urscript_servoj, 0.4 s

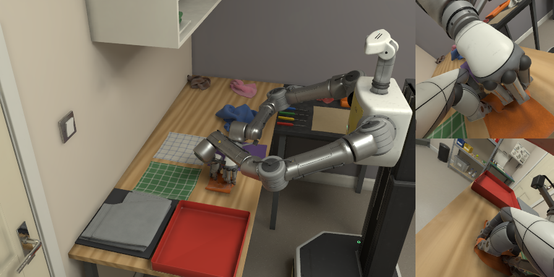R joints 61 30 -69 97 68 -51 -3, 611 66 22, 0 2 -100, 21 98 2, 0, tips 17 41 135, 25 57 136, 5 57 135, -11 53 132. L joints 65 29 -59 69 101 -68 -61, 691 41 21, 0 -1 -100, 21 98 -1, 0, tips 17 -38 134, 27 -49 134, 5 -48 134, -11 -51 132. Torso joints 682. Base. Camera 493 1594 1195, 13 -84 -53, -99 -15 0
servoj([1.0575, 0.5225, -1.2045, 1.6901, 1.1915, -0.8879, -0.0540]) # right
rq_move(255) # right
set_thumb([0.017, 0.041, 0.135]) # right
set_index([0.025, 0.057, 0.136]) # right
set_middle([0.005, 0.057, 0.135]) # right
set_ring([-0.011, 0.053, 0.132]) # right
servoj([1.1300, 0.5141, -1.0364, 1.2005, 1.7687, -1.1944, -1.0673]) # left
rq_move(255) # left
set_thumb([0.017, -0.038, 0.134]) # left
set_index([0.027, -0.049, 0.134]) # left
set_middle([0.005, -0.048, 0.134]) # left
set_ring([-0.011, -0.051, 0.132]) # left
set_torso([0.682])
set_base([0.000, 0.000, 0.0000])

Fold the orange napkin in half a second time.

servoj([1.0566, 0.5218, -1.2056, 1.6880, 1.1908, -0.8877, -0.0540]) # right
rq_move(232) # right
set_thumb([0.015, 0.034, 0.133]) # right
set_index([0.025, 0.069, 0.135]) # right
set_middle([0.007, 0.069, 0.135]) # right
set_ring([-0.012, 0.071, 0.133]) # right
servoj([1.1301, 0.5136, -1.0362, 1.1984, 1.7694, -1.1947, -1.0698]) # left
rq_move(231) # left
set_thumb([0.015, -0.032, 0.133]) # left
set_index([0.026, -0.069, 0.136]) # left
set_middle([0.006, -0.068, 0.136]) # left
set_ring([-0.011, -0.071, 0.132]) # left
